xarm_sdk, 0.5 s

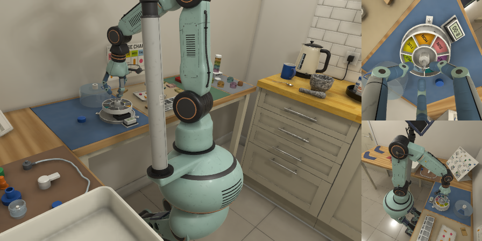R 329 105 115, 11 1 -99, -37 93 -3, 36, tips 0 -26 146, 23 13 146, -22 13 146. Base. Camera -640 677 582, 62 -63 -47, -68 -73 10
arm.set_servo_cartesian([328.5, 104.6, 115.3, -178.3, 6.1, -157.9])
arm.set_gripper_position(215)
arm.move_thumb(0.0, -26.3, 146.2)
arm.move_index(22.6, 12.6, 146.3)
arm.move_middle(-22.3, 13.0, 146.1)
base.move(0.0, 0.0, 0.0)

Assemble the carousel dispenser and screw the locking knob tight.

arm.set_servo_cartesian([412.1, 105.6, 138.6, -166.3, 21.6, -134.1])
arm.set_gripper_position(240)
arm.move_thumb(0.0, -28.2, 146.1)
arm.move_index(24.6, 13.8, 146.3)
arm.move_middle(-24.3, 14.2, 146.1)
base.move(-0.1, 0.0, 0.0)
